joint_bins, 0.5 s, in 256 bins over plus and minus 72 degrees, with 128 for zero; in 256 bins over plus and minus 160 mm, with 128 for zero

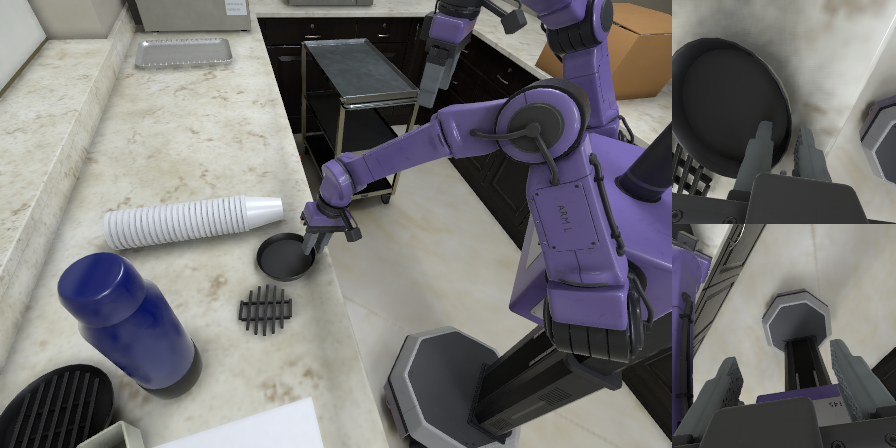R joints 145 3 73 61 94 135 -173, 424 22 372, 0 1 -100, 0 -100 -1, 80. L joints 145 -14 1 99 5 -43 -13, 553 220 29, 18 23 -96, -60 -75 -29, 22. Torso joints 725. Camera 302 627 636, 29 -61 -74, -86 -50 7

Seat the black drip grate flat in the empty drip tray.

110 130 140 145 127 87 145 209 136 137 130 131 124 125 125 64 128
